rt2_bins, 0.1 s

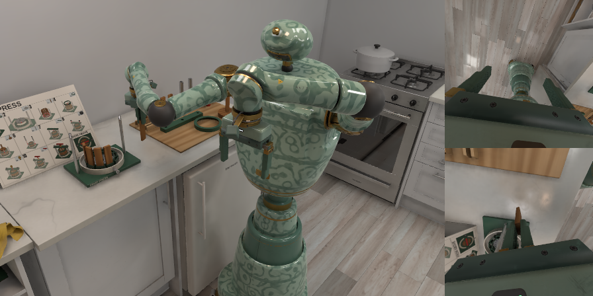R 231 -555 162, 0 0 -100, -28 96 0, 9. L 505 145 379, 0 0 -100, 0 -100 0, 110. Base. Camera 1154 562 894, -68 -51 -52, -61 79 2

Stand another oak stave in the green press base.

0 147 128 128 128 128 137 255 128 128 128 128 128 128 0 128 128 128
